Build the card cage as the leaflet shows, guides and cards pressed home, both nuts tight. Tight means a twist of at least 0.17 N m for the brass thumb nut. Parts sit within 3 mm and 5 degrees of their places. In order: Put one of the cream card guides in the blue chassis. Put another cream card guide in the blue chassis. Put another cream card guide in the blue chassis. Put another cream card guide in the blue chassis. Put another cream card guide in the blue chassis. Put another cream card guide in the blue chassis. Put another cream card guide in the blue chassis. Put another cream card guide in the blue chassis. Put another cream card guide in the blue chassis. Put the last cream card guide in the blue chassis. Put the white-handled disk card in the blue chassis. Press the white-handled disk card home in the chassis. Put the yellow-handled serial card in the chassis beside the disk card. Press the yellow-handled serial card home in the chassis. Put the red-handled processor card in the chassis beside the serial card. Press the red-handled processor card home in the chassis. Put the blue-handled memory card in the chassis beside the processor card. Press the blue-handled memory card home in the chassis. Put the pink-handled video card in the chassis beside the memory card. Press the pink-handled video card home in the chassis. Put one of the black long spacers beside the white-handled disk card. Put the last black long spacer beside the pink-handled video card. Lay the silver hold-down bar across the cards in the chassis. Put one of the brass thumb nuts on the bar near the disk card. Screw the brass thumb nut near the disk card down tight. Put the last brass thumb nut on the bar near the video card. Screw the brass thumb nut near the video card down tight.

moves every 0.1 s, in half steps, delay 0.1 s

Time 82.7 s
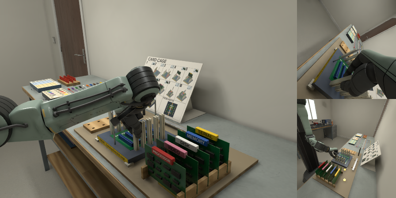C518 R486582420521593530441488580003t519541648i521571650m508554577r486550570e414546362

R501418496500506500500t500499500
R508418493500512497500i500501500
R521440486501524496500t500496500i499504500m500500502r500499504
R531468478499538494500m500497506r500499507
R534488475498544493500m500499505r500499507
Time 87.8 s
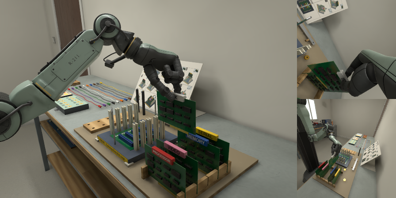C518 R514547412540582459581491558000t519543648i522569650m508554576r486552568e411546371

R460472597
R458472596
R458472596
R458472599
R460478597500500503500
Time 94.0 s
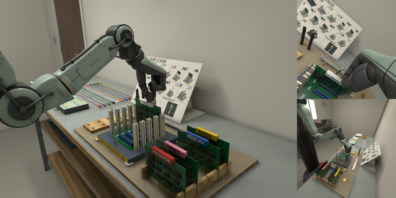C518 R500566452500600500579500562000t519550649i522564650m508553587r486548577e418543379

R498530499t501506498i501493498m500500496r500500497
R497536500t502510497i502490497m500500496r500501497
R499532502t502511496i502488496m500500496r500500497
Rt502510497m500500496r500501497
Rm500500496r500501497
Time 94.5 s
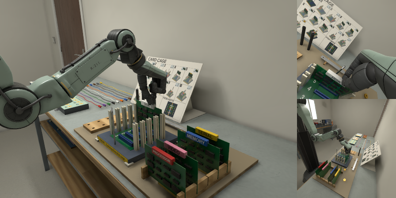C518 R500568452501600501579498562000t518551648i522564651m508553582r486549573e417543378

Rr500501497
R496524499m500500497
R496504499t502504498i501494497m500500501r500499501
R500478497t501493500i499504499m500500507r500499506
R518456483494502495500t501487500i499511499m500501509r500500508
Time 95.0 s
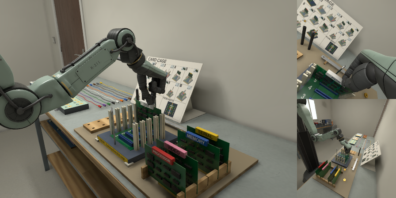C518 R500567451500600500579500562000t519550648i522564650m508553579r486549571e417543378

R535450464488502489500t500487500i498512500m500500507r500499507
R549472444485502484500m500499504r500500505
R560500430480502480500m500499503
R564516428478502479500i500501500r500500501
R566516429478504479500
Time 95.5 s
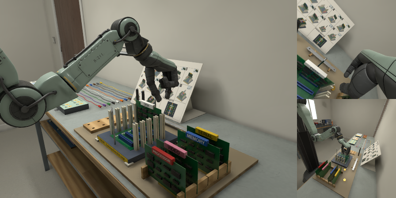C518 R514561435515598485580497560009t519536648i521576650m508552589r486549580e421542377

R566516429478504479500
R566514429480504477500
R565516426480504477500
R564518428478502479500
R559530434480502480500
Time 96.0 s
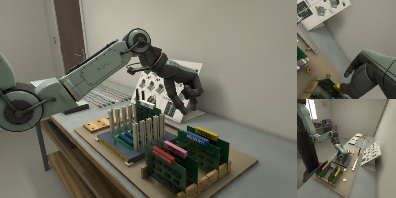C518 R531564416531589468581493558009t519536648i521576650m508552589r486548580e421543374

R551542446483502482500
R530550467491502488500
R510550490496500495500
R501544498
R499536502
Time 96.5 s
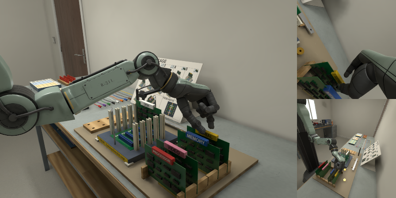C518 R541577406539582458581491558009t519536648i521576650m508552589r486548580e420543371

R499522502
hold
Rt501500501
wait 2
R501504498t501504500i500496500
Rt501506500
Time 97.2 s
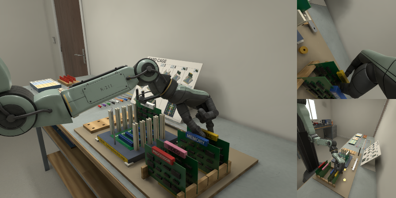C518 R541579406539582458581491558009t518536649i521576650m508552589r486548580e420544371

R501504498
Rt500505500i500496500
Rt500505500
R500498500t500502500i500498500
Rt501505498i501495498r500500499
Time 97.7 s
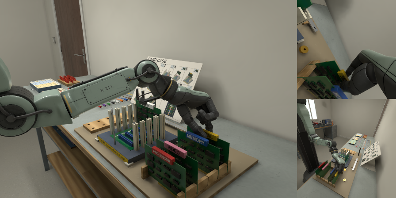C518 R541580406539582458581491558000t519543649i521571650m508552589r486548580e420544371

Rt502510496i502490496m500500497r500500496
Rt502515495i503486495m500500496
Ri502487496r500500496
Rm500500496r500500497
R500496500m500500496r500500497
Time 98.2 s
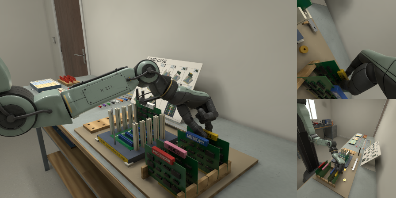C518 R541580406539582458581491558000t520545648i522570650m508552586r486548576e420544371

R500478500i502487495m500500496r500501497
R500458500m500500496r500501497
R500446500
R499440502m500500496r500501497
R498428503
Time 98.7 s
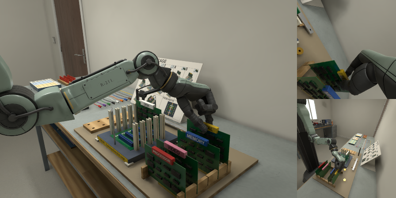C518 R541573406539582459581491559000t520544648i522570649m508553580r486549571e421543371

R491418508
R476416522m500501498r500501498
R460420537
R444436551
R432454561
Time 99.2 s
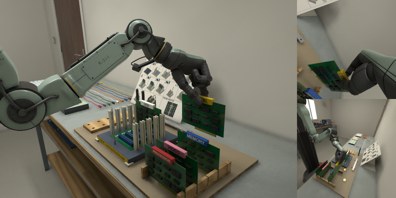C518 R536551410540582459580490559000t520544648i522570649m508553576r486551568e424542375

R425466566
R425470566
R425472566
R427472568
R427472568
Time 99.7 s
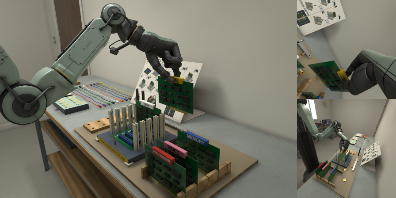C518 R516541428540582459580490559000t520544648i522570649m508554576r486551567e419542382

R424472568
R424478568499502502500
R427492568
R439530554
R458564536
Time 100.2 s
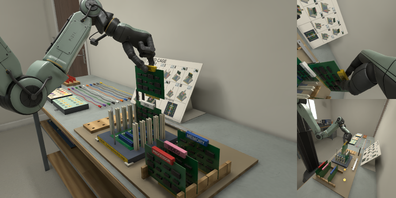C518 R496535446539582458581491558000t520544648i522570649m508554576r486551567e414540392

R480570517
R494558505
R500532500
R500510500
hold
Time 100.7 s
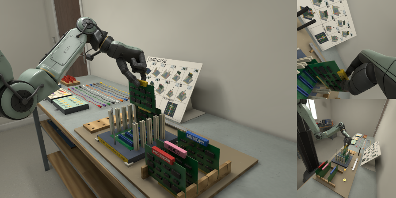C518 R490550451539582458581492558000t520544648i522570649m508554576r486551567e408542388

hold
R501504498499500502500
R501510498498500503500
R501512498
R498512499
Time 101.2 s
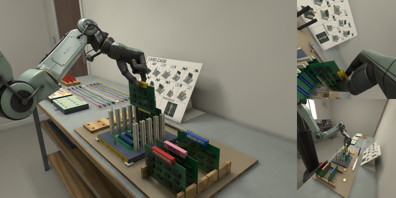C518 R490551451538582457581493558000t520544648i522570649m508554576r486551567e409542388

R498514499
R500512500
R500508500
hold
hold
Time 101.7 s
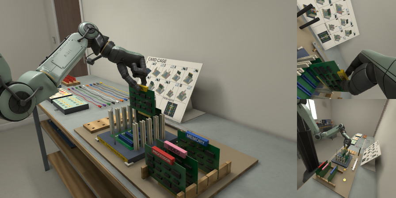C518 R490554451538582457581493558000t520544648i522570649m508554576r486551567e408543387

hold
R500526500500502500500
R500554500501502498500
R501564498
R500562500
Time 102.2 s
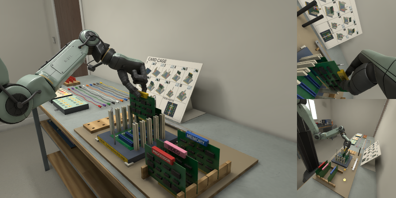C518 R490564451538582457582493557000t520544648i522570649m508554576r486551567e406544384

R500548500
R500532500
R500514500
hold
hold
